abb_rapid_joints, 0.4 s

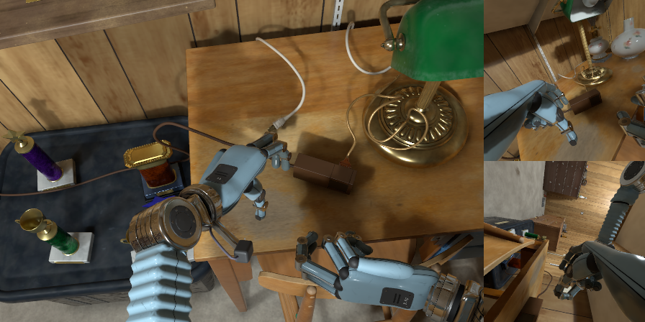R joints -10 31 -32 141 -36 -43 -17, 435 -129 87, 70 -56 -43, 66 74 12, 43, tips 16 60 127, 25 119 127, 6 120 127, -10 63 72, -21 60 63. L joints 74 27 -60 65 108 -50 -32, 569 -140 92, -27 -11 -96, -29 96 -3, 77, tips 16 -43 128, 25 -136 128, 6 -137 128, -10 -63 66, -21 -60 57. Torso joints 313. Camera 366 89 794, 34 -30 -89, -76 -64 -8
T_ROB_R: MoveAbsJ [-10.2,30.6,-32.0,140.8,-35.7,-43.2,-16.6], vmax, fine, tool0;
T_ROB_R: g_MoveTo 43.4;
T_ROB_R: Set_thumb [16.1,59.6,127.3];
T_ROB_R: Set_index [25.2,119.4,127.3];
T_ROB_R: Set_middle [6.5,119.5,127.3];
T_ROB_R: Set_ring [-9.7,63.2,71.7];
T_ROB_R: Set_little [-20.7,60.2,62.9];
T_ROB_L: MoveAbsJ [74.3,27.3,-60.3,65.2,108.0,-50.3,-31.8], vmax, fine, tool0;
T_ROB_L: g_MoveTo 77.2;
T_ROB_L: Set_thumb [16.1,-42.6,128.0];
T_ROB_L: Set_index [25.1,-136.1,128.0];
T_ROB_L: Set_middle [6.4,-136.5,127.6];
T_ROB_L: Set_ring [-9.6,-63.2,65.7];
T_ROB_L: Set_little [-21.3,-60.5,57.4];
Set_torso [313.0];

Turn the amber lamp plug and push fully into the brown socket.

T_ROB_R: MoveAbsJ [-10.3,30.5,-32.0,140.8,-35.8,-43.3,-16.6], vmax, fine, tool0;
T_ROB_R: g_MoveTo 43.1;
T_ROB_R: Set_thumb [15.9,58.8,127.1];
T_ROB_R: Set_index [25.3,119.2,127.3];
T_ROB_R: Set_middle [6.4,119.5,127.3];
T_ROB_R: Set_ring [-9.8,63.1,71.0];
T_ROB_R: Set_little [-20.0,60.4,63.1];
T_ROB_L: MoveAbsJ [73.0,34.6,-59.7,74.0,106.0,-48.5,-24.1], vmax, fine, tool0;
T_ROB_L: g_MoveTo 79.0;
T_ROB_L: Set_thumb [16.2,-40.9,127.0];
T_ROB_L: Set_index [25.0,-137.3,127.9];
T_ROB_L: Set_middle [6.4,-137.8,127.5];
T_ROB_L: Set_ring [-9.5,-63.0,70.1];
T_ROB_L: Set_little [-20.1,-61.2,61.4];
